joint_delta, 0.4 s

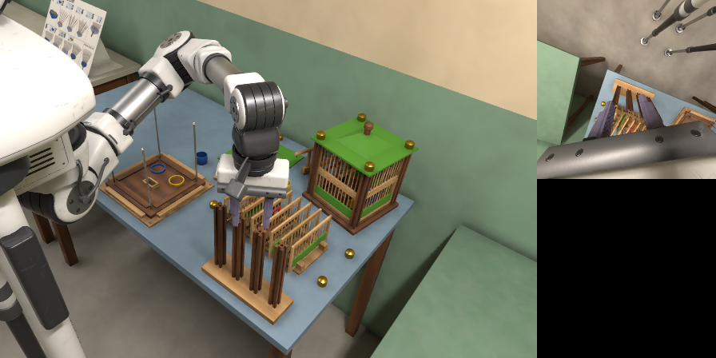R joints -13 107 65 126 61 99 25, 431 -277 368, 0 0 -100, -58 81 0, 42. Torso joints 677. Base. Camera 13 -609 889, 63 46 -63, 63 -78 7

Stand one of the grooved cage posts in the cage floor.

R321467542587542458345500 B500500500
